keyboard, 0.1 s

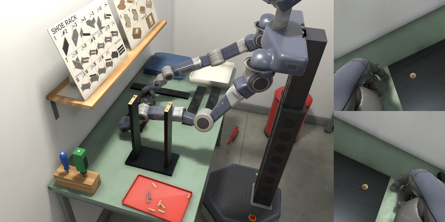R -119 1079 1456, -8 97 -23, -94 0 35, 55, tips 15 -1 124, 15 94 125, 6 43 75, -10 40 66, -21 39 60. L -201 1078 1203, 7 97 23, 96 0 -28, 55, tips 15 1 125, 15 -94 126, 6 -43 74, -10 -40 66, -21 -39 60. Base. Camera 1093, 0 62 79, 100 0 0

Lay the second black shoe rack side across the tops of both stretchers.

R> a1 s1 L> r1 w1
